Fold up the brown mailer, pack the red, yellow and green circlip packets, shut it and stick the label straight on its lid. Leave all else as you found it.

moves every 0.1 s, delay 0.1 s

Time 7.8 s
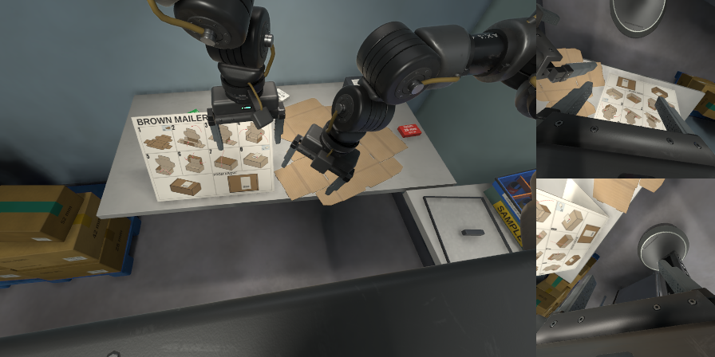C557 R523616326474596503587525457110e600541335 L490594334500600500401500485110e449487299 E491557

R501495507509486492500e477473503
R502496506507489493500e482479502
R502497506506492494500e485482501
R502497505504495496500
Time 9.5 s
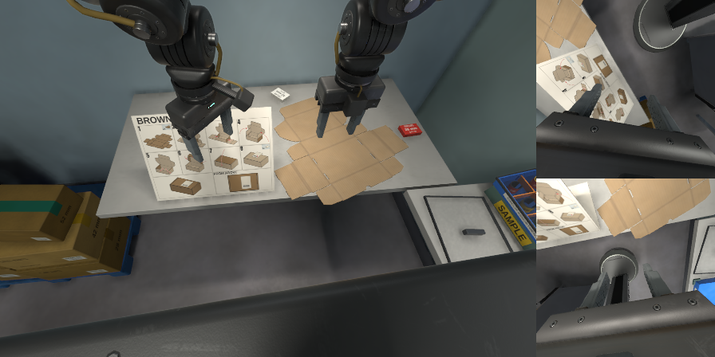C557 R538596343500600500599501515059e595507327 L471594332500600500449500414076e427489301 E491557

R501500499 L472500496500446500500e471505497
L471501496500446500495e472506497
L470501497500446500500e472506496
L470501497499445500500e472506495
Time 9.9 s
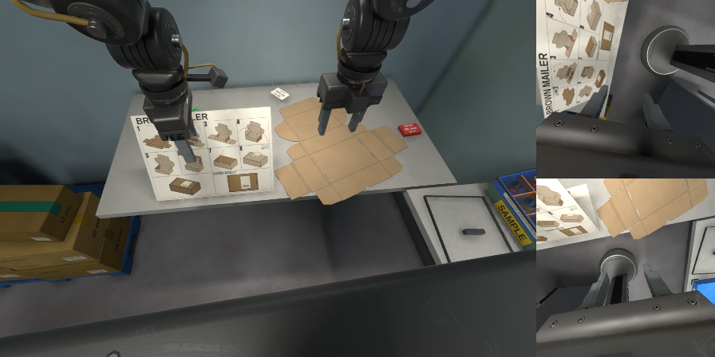C557 R538595344500600500599500515059e595507327 L459594330500600500523500403060e413491300 E491557

L471501497499446500500e473506494
L472501497500446501500e474506493
L472501497500446501500e474506492
L471501497500448500500e474506491
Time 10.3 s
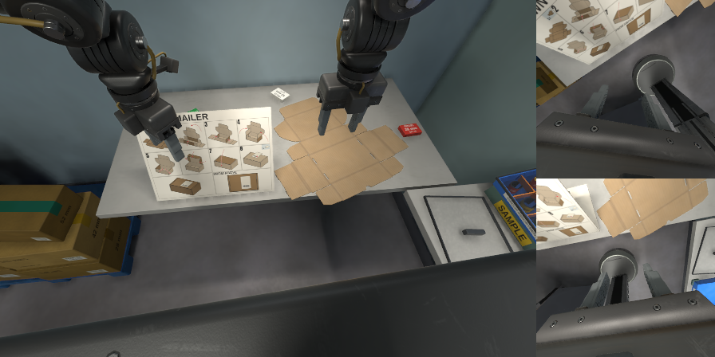C557 R538595344500600500599500515059e595507327 L447595329500600500584500446060e402493298 E491557

L469501496500454500500e470511491
L469501496500463500500e468515491
L474501497500478500500e475512492
L481500498
